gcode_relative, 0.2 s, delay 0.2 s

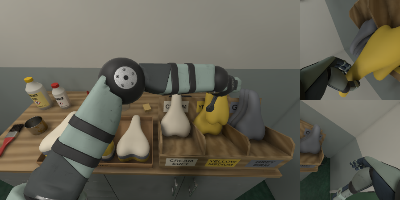R 447 -414 1340, 1 -1 -100, 91 -42 1, 81, tips 13 -10 103, 18 89 104, 3 90 105, -11 90 102. L 680 -67 1216, 79 31 -53, -35 94 2, 28, tips 12 -19 104, 18 -60 105, 4 -59 104, -10 -58 101. Base. Head 23 41. Camera 133 30 1548, 69 29 -66, 39 -92 0

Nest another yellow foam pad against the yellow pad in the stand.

T1 G91 G1 X-0.4 Y0.8 Z0.4
T2 G91 G1 X0.2 Y0.4 Z0.1 A0.0 B0.0 C0.0 S12.1
T2 M100 (thumb) 1.0 0.4 0.0
T2 M100 (ring) -0.1 1.2 0.4
